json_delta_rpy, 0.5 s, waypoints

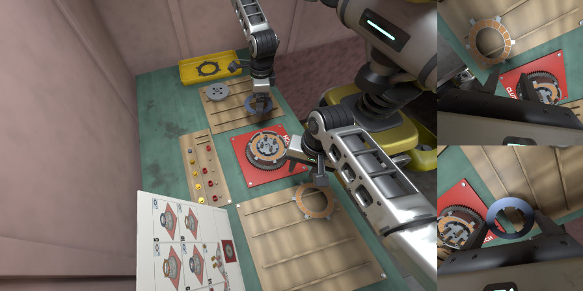R 286 -155 85, 0 0 -100, -29 -96 0, 97. L 268 127 82, 0 0 -100, 79 -62 0, 42. Base. Camera 505 312 599, -7 -54 -84, -96 26 -9

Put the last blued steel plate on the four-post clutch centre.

{"right": {"position": {"x": 20.0, "y": 114.3, "z": 19.6}, "rotation": {"roll": 0.1, "pitch": 0.1, "yaw": 4.3}, "grip": 0.73}, "left": {"position": {"x": -22.1, "y": 63.4, "z": -33.4}, "rotation": {"roll": 0.3, "pitch": -0.1, "yaw": 3.4}}, "base": {"forward": -0.2, "left": 0.0, "turn_left": 0.0}}
